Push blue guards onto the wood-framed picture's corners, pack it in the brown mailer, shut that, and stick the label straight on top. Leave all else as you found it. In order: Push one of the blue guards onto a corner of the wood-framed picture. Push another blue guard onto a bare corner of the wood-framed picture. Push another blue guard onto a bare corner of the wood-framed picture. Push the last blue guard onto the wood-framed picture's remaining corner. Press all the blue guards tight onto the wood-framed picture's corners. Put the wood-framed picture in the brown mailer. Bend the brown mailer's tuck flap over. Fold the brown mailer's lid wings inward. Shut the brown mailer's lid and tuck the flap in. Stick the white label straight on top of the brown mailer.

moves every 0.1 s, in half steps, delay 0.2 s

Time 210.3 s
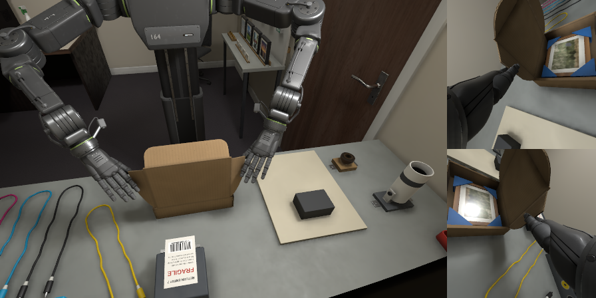C543 R417628352498600502580503440024t546588562i523621581m504626589r486622581l466603571e350559416 L522628370502600502556497583025t545412563i522379581m503371585r485378582l466397572e562546447

Lt501500500
R499500503500502500500
hold
hold
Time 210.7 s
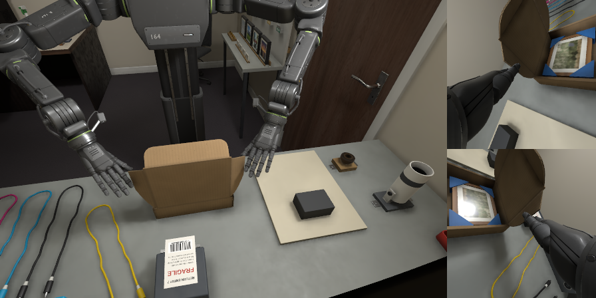C543 R416627354498600502576503436024t547587562i523621581m504626589r486622581l466603571e348558417 L523626372501600502551497586025t547413563i522379582m503371585r485378582l466397572e563543448

R501498506500504500500 L498498505500496500500
R501496506500510500500 L496498506500488500500
R502496510500522500500 L495498509500478500500e500500500
R503496512500532500500 L493498509500470500500e506514508
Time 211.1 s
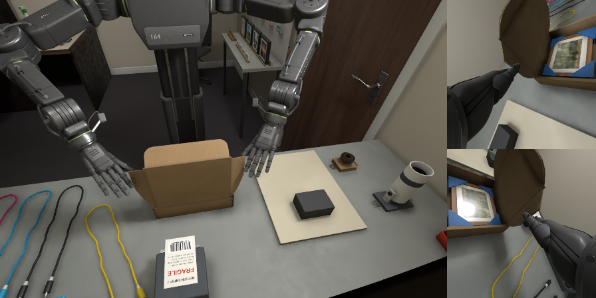C543 R416627354498600502575503434024t547587562i523621581m504626589r486622581l466603571e348558417 L523626373501600503548497587025t547413563i522379582m503371585r485378582l466397572e563543448

R506496513500540500500e498504501 L491498510500462500500
R506496515500544500500 L491496510500458500500
R508494514500546500500 L491494510500454500500
R506498515500546500500 L491496510500454500500
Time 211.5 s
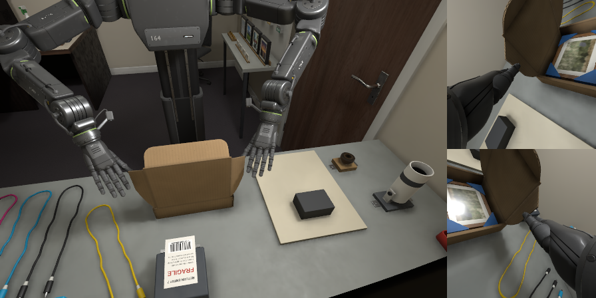C543 R417626356498600503559503419024t547587562i523621581m504626589r486622581l466603571e347559418 L521626374501600503530497595025t547413563i522379582m503371585r485378582l466397572e564545450

R506496513500546500500 L491496510500454500500
R504496514500546500500 L491496508500456500500
R506496515497546499500 L491496508498456501500
R506496515497546499500 L491496508498456501500
